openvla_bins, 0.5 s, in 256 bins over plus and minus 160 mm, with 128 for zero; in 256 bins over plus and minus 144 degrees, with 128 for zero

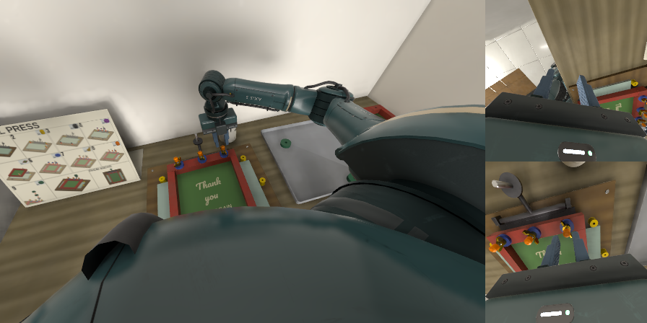R -76 -70 587, 1 60 80, 95 -26 19, 25. L -449 203 259, 0 61 79, 24 -77 59, 45. Base. Head -31 53. Camera 1365, 0 -60 -80

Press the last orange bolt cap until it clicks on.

128 128 128 128 128 128 4 128 128 128 128 128 128 105 128 128 128 128 128
